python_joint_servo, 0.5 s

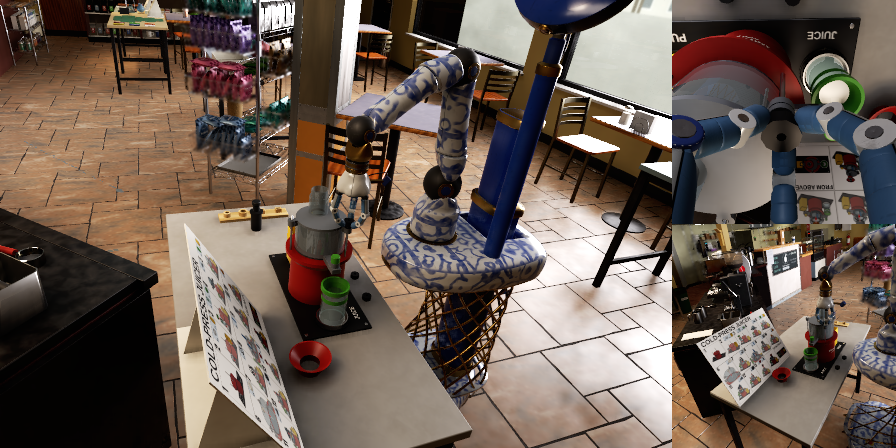R joints 20 -1 32 123 0 57 -47, 380 69 274, 1 0 -100, 52 86 0, 20, tips 0 -19 145, 14 9 146, -16 9 146. Torso joints 490. Base. Camera 834 1051 878, -34 -80 -50, -94 34 9
arm.servo_j([0.342, -0.020, 0.551, 2.151, 0.006, 0.995, -0.824])
arm.gripper.move(0.020)
arm.move_thumb(0.000, -0.019, 0.145)
arm.move_index(0.014, 0.009, 0.146)
arm.move_middle(-0.016, 0.009, 0.146)
torso.move(0.490)
base.move(0.000, 0.000, 0.000)

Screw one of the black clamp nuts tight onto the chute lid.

arm.servo_j([0.335, -0.023, 0.544, 2.157, -0.001, 0.994, 0.248])
arm.gripper.move(0.005)
arm.move_thumb(0.000, 0.001, 0.135)
arm.move_index(-0.008, -0.008, 0.130)
arm.move_middle(0.006, -0.009, 0.131)
